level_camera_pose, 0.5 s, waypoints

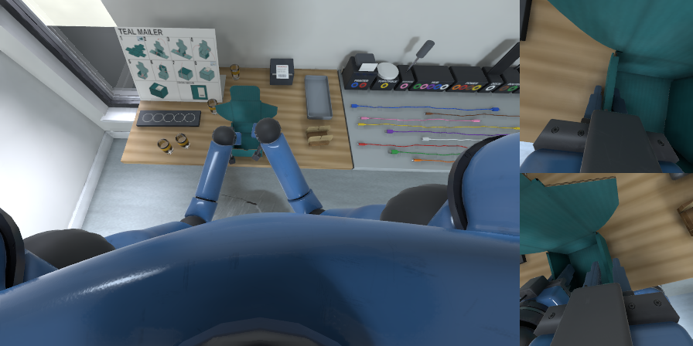R 18 667 438, -2 86 51, 98 12 -16, 24. L -124 754 468, -1 87 50, 100 4 -4, 20. Base. Camera 1562, 0 93 37, 100 0 0
R504667359498586551598512484024 L469688367499587550600504496020 B500500500

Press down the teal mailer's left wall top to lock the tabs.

R515665365478591535572540443024 L468693367492586551599512496020
